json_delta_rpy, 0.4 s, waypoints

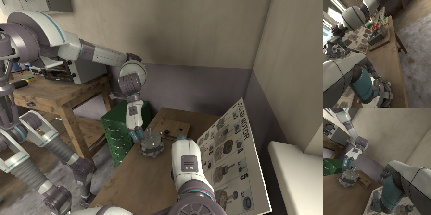R 771 -64 169, -9 56 -82, -14 81 57, 19, tips 24 31 133, 25 86 135, 8 54 93. L 558 90 80, 16 9 -98, -40 92 2, 0, tips 24 -46 133, 27 -70 135, 9 -55 83. Base. Camera 811 -359 535, -27 82 -51, 96 28 -4

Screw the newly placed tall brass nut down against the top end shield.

{"right": {"position": {"x": 0.2, "y": 0.0, "z": -0.1}, "thumb": {"thumb_x": 0.0, "thumb_y": -0.7, "thumb_z": 0.0}, "index": {"index_x": 0.0, "index_y": 0.0, "index_z": -0.1}, "middle": {"middle_x": 0.0, "middle_y": 0.6, "middle_z": 0.2}}, "left": {"position": {"x": 1.3, "y": -2.3, "z": -2.1}, "rotation": {"roll": -0.6, "pitch": 0.3, "yaw": -36.5}, "thumb": {"thumb_x": 1.0, "thumb_y": -6.1, "thumb_z": -3.1}, "index": {"index_x": 1.1, "index_y": 7.4, "index_z": -3.5}, "middle": {"middle_x": 0.0, "middle_y": -0.6, "middle_z": -2.9}}, "base": {"forward": 0.0, "left": -0.1, "turn_left": 0.0}}
